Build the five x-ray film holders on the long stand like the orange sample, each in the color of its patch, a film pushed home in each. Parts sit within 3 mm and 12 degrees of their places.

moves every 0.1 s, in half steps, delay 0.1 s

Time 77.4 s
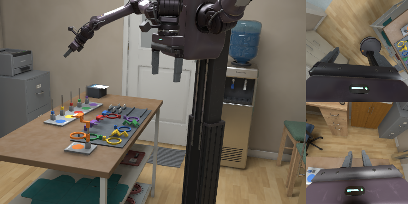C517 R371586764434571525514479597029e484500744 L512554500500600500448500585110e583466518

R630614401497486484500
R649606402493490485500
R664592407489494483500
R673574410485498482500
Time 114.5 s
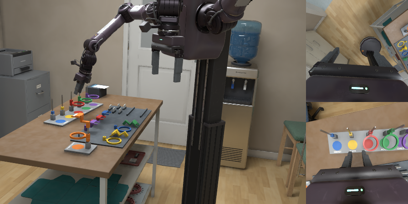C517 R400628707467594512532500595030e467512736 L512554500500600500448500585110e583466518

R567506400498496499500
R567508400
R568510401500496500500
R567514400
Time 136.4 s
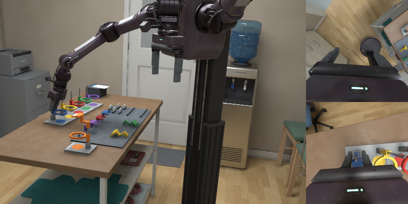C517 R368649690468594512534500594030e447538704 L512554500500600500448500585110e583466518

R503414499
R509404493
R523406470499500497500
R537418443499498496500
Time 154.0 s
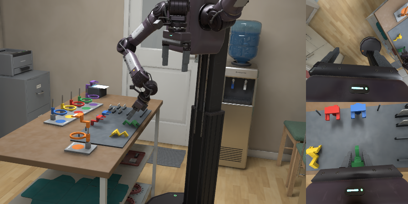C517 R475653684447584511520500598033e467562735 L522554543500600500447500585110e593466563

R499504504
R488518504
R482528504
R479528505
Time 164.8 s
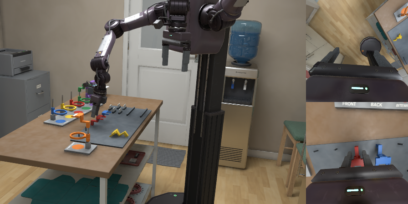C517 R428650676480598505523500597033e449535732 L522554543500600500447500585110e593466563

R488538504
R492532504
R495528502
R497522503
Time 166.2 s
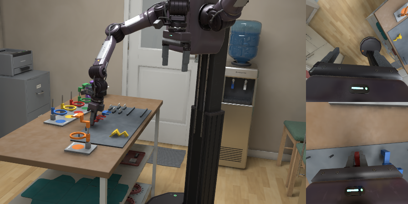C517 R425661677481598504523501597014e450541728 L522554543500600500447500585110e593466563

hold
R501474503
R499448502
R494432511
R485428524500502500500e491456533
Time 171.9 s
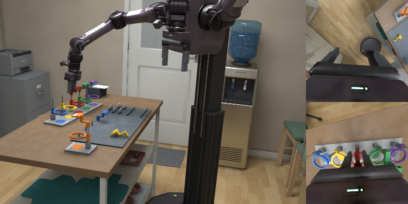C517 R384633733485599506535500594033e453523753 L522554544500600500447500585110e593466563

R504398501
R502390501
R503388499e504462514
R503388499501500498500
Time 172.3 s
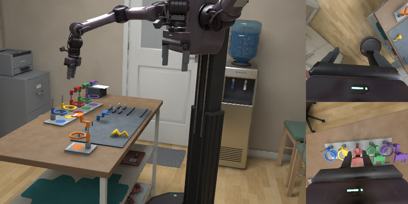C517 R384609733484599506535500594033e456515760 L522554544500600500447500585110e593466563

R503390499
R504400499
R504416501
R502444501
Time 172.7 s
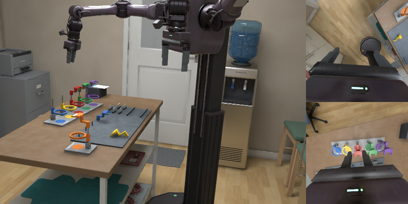C517 R384586733485599506535500594033e458508763 L522554544500600500447500585110e593466563

R503468499
R503486499
hold
hold
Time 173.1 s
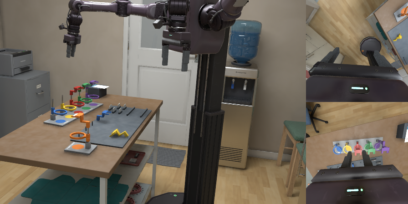C517 R384580733485599506535500594033e458507764 L522554544500600500447500585110e593466563

hold
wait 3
R504502499 L504502499
R504514499e496510494 L504514499e494512500
R502528501e496526494 L504530501e492530499
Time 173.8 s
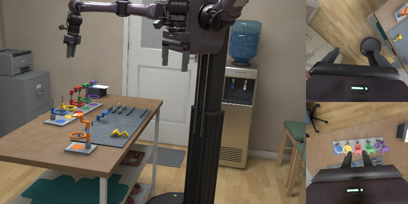C517 R384581733485599506535500594033e458507763 L522555544500600500447500585110e593466562

R502538501e496538494 L502542501e492540499
R503548499e496544494 L502550501e492544497
R503548499e496544494 L504548499e492544497
R502542501e498542495 L504542499e494542498
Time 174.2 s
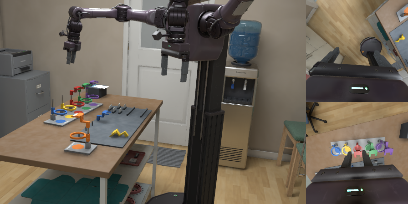C517 R384591733485599506535500594033e458514763 L522565544500600500447500585110e593475562

R504538501e497542497 L504540501e494540500
R504540501e497542497 L504542501e492540499
R503538499e496540494 L504538499e492538499
R503536499e496538494 L503536499e494538500
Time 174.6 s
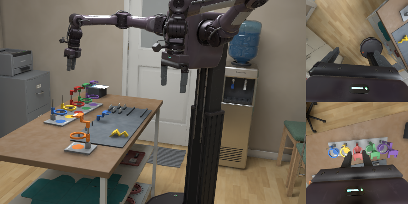C517 R384600733485599506535500594033e459524764 L522575544500600500447500585110e593484562

R503530499e498540495 L502534501e493538502
R503520499e498534495 L504522501e495530502
R504508501 L504508499
hold
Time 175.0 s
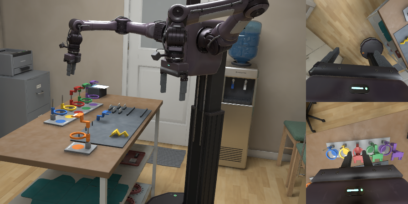C517 R384607732485599506535500594033e458533763 L522581544500600500447500585110e593493562

hold
hold
L502500501
hold
R503500492500496500500
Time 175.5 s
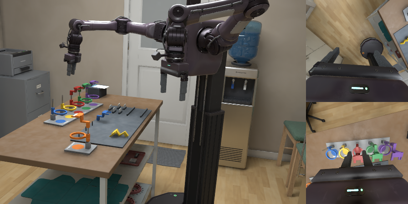C517 R384606733485599506535500594033e458533763 L522581544500600500447500585110e593493562

R503502480498488499500
R506504460496476499500
R507508439495464496500
R509512420493454495500e482494473
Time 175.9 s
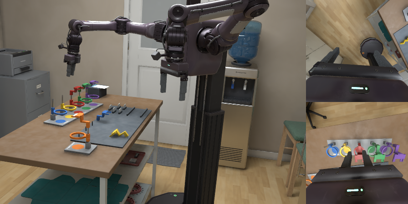C517 R384607728485599503526501597033e458533762 L522581544500600500447500585110e593493562

R516514406491444497500e480488467
R524514390489432496500e477492462
R534516378487422495500e475496457
R546520374484416497500e475496451
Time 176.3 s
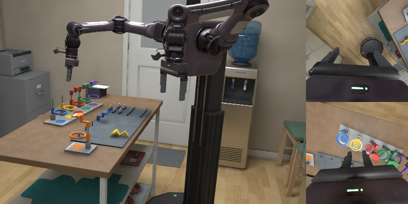C517 R387611707490599491483507598033e453531756 L522581544500600500447500585110e593493563

R558520370482408496500e475488449
R571518370478402497500e476488441
R584514375475400498500e479492440
R596514383473398497500e479494438
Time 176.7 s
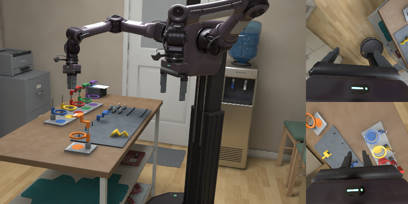C517 R399615678506597476424520562033e448529745 L522581544500600500447500585110e593493563

R606512397472398496500e483490435
R611512412468400495500e486492438
R615508426466402494500e489492441
R613504442464408494500e493492442
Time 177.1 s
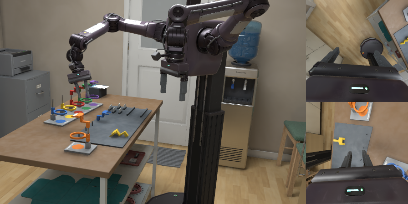C517 R422619654531590470405527485033e445527732 L522581543500600500447500585110e593493563

R608502457465414492500e494494443
R602500470465422490500e496494444
R593498482468430489500
R580496490470440488500
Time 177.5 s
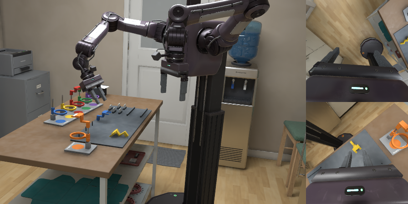C517 R446620644555580476439519423033e444525721 L522581543500600500447500585110e593493563

R568498498472450488500
R556496503478460490500
R543496504484468492500
R528496504487478493500
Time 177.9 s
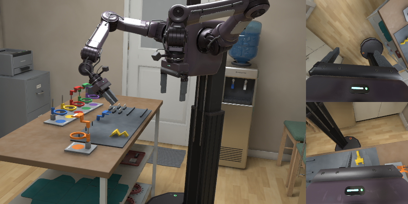C517 R462619642570571486476505403033e444524713 L522581543500600500447500585110e593493563

R516498503493490495500
R505498504
R501498504500500500500
hold
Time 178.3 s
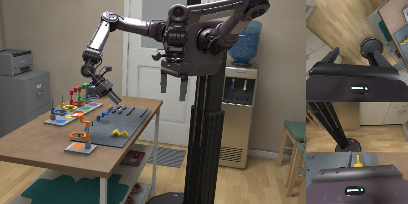C517 R465619642573567489486500401033e444524711 L522581543500600500447500585110e593493562

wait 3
R499498504
hold
R499500504
hold
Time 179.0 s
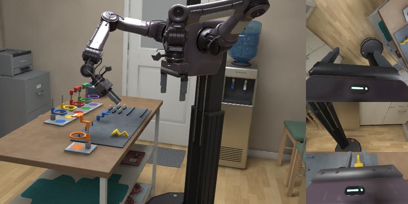C517 R465619643573568490486500401033e444524711 L522581543500600500447500585110e593493562

hold
R501504503
R501530503
R501562503
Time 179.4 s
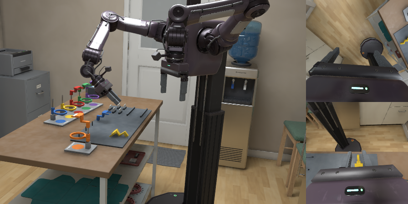C517 R465620643573568489486500401033e444524711 L522581543500600500447500585110e593493562

R503588503
R503602503
R506600502
R510586501
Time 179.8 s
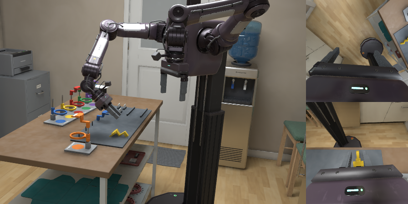C517 R465640643573567490486500401033e444535704 L522581543500600500447500585110e593493562

R515564501
R515542501
R508522503
R501506503
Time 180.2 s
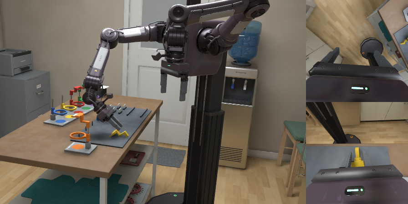C517 R468653642573567490486500401033e446546699 L522581543500600500447500585110e593493563

hold
hold
hold
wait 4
R513512500
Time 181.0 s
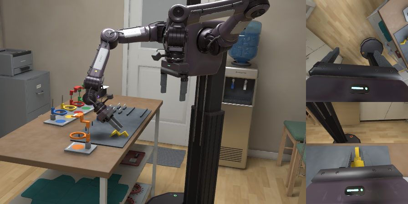C517 R468654642573568490486500401033e446546699 L522581543500600500447500585110e593493562

R526524498498500499500
R528524499
R523520500
R522518499
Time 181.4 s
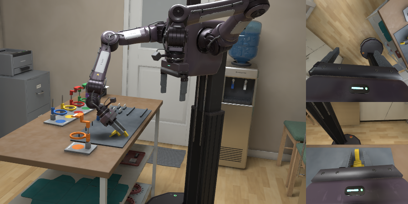C517 R472658642573567489486499401033e446550699 L522581543500600500447500585110e593493562

R519516500
hold
hold
R501498503500500500468
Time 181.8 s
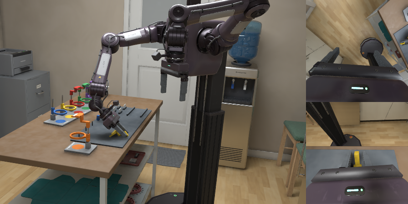C517 R475661641573567489486499401033e447552698 L522581543500600500447500585110e593493562

hold
hold
hold
hold
hold
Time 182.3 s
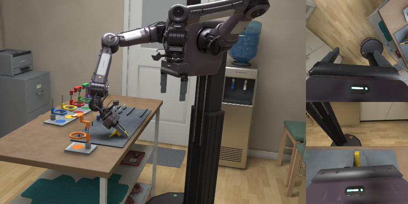C517 R475661641573567489486499401014e447552698 L522581543500600500447500585110e593493563

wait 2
R501474504
R499446504
R488434509503510499500
R480436516507520498500
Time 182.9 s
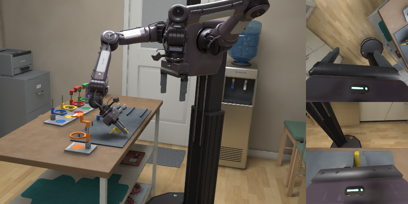C517 R475655641573567489486499401014e446548700 L522581543500600500447500585110e593493563

R466448524512532496500
R456464529515542495500
R451470532515546495500
R450470533514546496500
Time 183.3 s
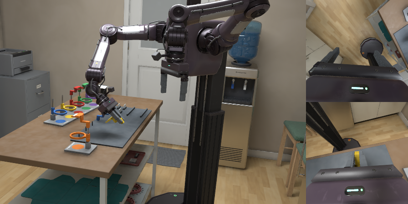C517 R468644646571567478463508407014e443541715 L522581543500600500447500585110e593493563

R451472532516546497500
R451472532517546495500
R451470532515546495500
R448472533514546496500
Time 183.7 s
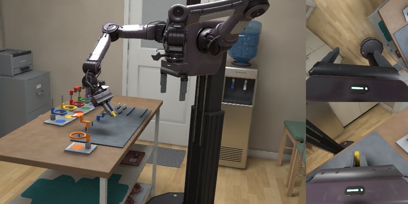C517 R456638652562569462433520428014e445539734 L522581544500600500447500585110e593493563

R448474533516548497500
R450474533516548497500
R450476535515546495500
R448478533515546495500
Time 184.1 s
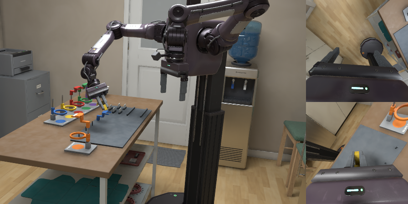C517 R445632660547573450413529460014e450538749 L522581544500600500447500585110e593493562

R450480533516546497500
R450482535516546497500
R448484535516546497500
R449486537516546497500
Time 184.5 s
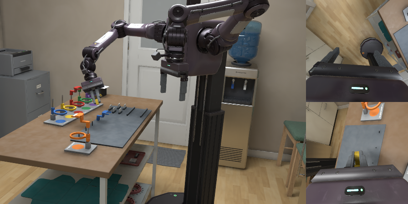C517 R433628667530578445406535497014e455537759 L522581544500600500447500585110e593493562

R449484537516546497500
R449484537517546495500
R447486537515546495500
R449488537516546497500
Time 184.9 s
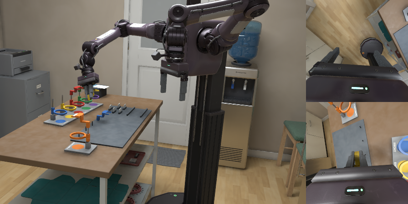C517 R421624675513584447413536535014e459536764 L522581544500600500447500585110e593493562

R450488540516546497500
R451488538516546497500
R451490538516546497500
R450492540516546497500e492490487
